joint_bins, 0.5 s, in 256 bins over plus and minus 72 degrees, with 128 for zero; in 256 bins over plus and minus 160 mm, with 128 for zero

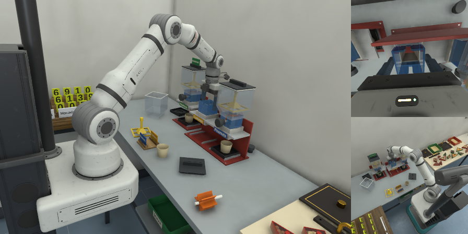R joints -16 41 77 0 63 17, 671 180 193, 0 0 -100, -1 -100 0, 84. Torso joints 454. Base. Camera -104 -694 585, 51 77 -38, 85 -52 7

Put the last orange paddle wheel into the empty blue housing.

128 124 125 128 136 130 195 128 128 128 128
